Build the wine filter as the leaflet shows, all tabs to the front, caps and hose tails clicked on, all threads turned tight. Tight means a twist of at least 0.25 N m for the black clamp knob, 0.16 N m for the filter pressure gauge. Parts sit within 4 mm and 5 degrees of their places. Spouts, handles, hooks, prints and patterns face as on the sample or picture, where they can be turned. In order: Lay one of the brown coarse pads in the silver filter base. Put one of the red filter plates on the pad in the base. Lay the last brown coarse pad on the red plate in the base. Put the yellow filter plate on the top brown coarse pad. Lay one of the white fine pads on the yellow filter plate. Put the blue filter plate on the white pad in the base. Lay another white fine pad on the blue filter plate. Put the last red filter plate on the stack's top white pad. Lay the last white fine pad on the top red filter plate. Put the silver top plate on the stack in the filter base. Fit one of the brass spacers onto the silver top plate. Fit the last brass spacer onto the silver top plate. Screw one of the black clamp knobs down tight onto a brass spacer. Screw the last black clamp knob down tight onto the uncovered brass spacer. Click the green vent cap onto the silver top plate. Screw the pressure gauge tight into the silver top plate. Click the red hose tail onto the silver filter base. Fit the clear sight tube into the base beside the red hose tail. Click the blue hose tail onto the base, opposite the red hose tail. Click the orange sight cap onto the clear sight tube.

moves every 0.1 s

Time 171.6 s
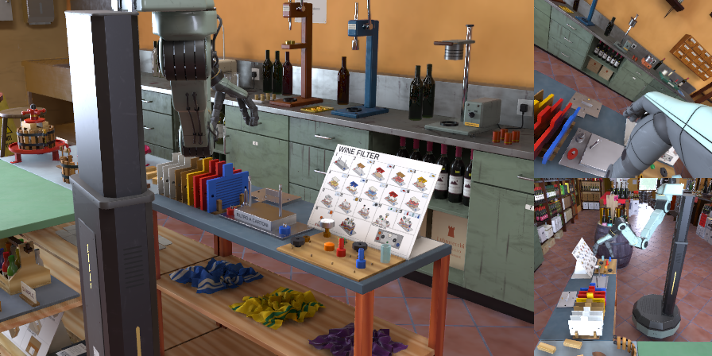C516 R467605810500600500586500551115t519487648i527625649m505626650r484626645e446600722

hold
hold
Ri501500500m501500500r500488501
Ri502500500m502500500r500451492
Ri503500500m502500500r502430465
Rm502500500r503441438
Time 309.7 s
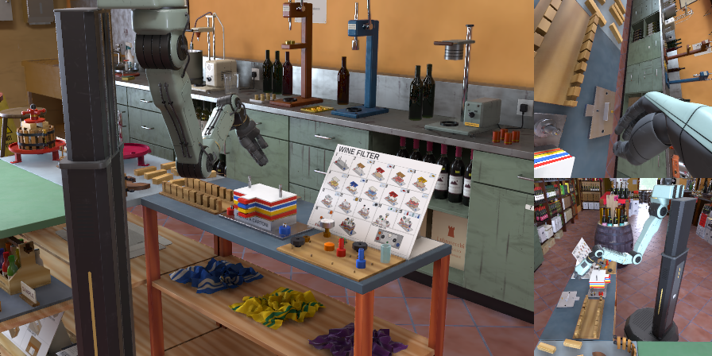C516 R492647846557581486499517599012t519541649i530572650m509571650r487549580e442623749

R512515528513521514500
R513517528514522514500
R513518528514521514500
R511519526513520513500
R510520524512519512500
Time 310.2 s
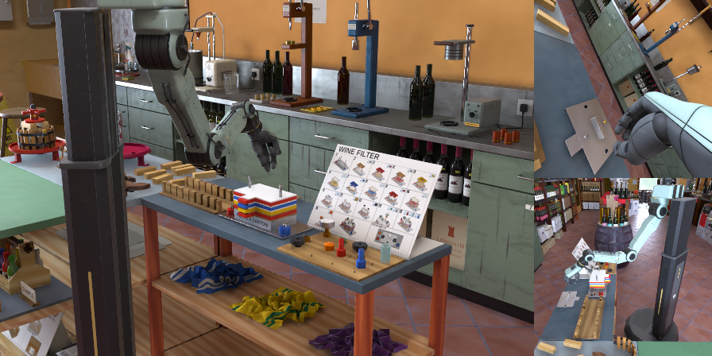C516 R499658864525596491541498591012t519541649i530572650m509571650r487549580e448615759

R510520522511518511500
R509519519510516510500
R507522516508513508500
R505527513507511506500
R503527509505508504500
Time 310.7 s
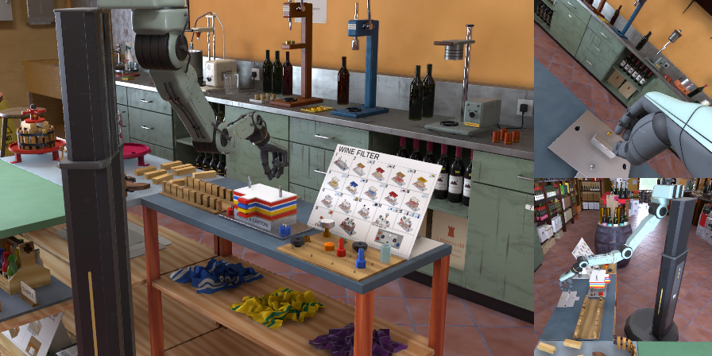C516 R503670875506600503567494574012t519541649i530572650m509571650r487549580e452607767

R501523503503503502500
R500515500
hold
hold
hold
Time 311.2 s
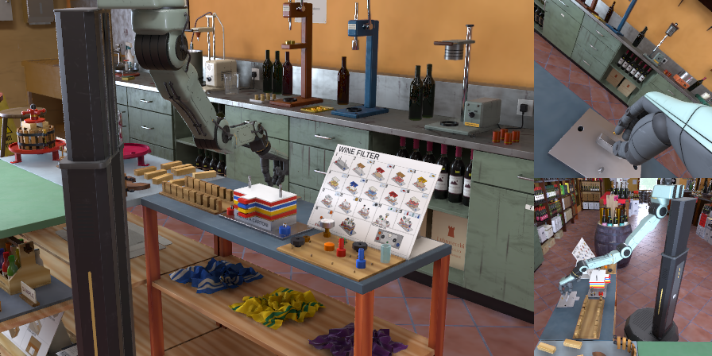C516 R503676876505600505569493572012t519541649i530572650m509571650r487549580e453606768

hold
hold
R499506499t500497500i500503500m500503500
R499511499t500494500i500506500m500506500
R499514499
R500514500
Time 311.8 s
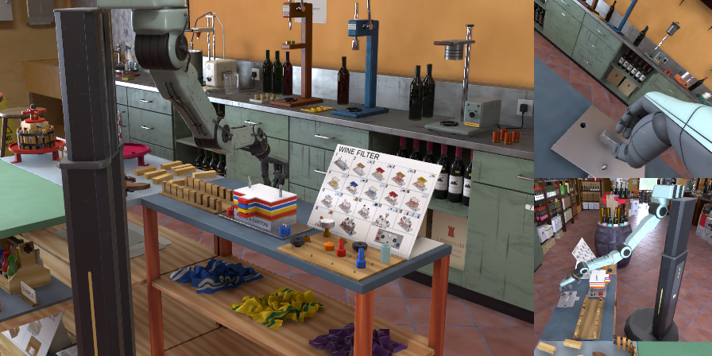C516 R503680876505600505569493572022t519536649i530577650m509576650r487549580e453605769

R500514500
R500511500
R499506499
R500501499
Rt500499500
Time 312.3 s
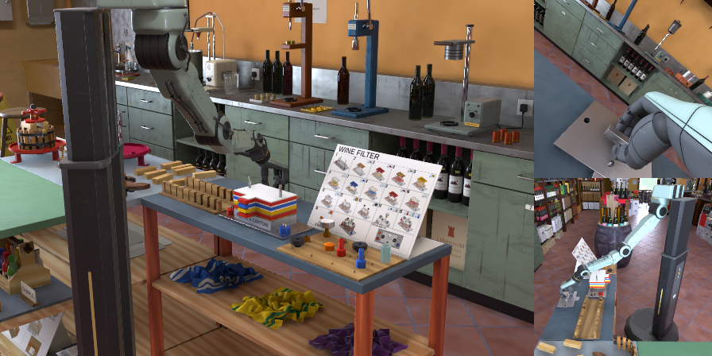C516 R503685875505600505569493572023t520536649i530578650m509577650r487549580e454603771

hold
Rt500502500i500498500m500498500
Rt500504500i500495500m500495500
Ri500495500
Rt500504500i500494500m500495500
Rt500504500i500494500m500499500
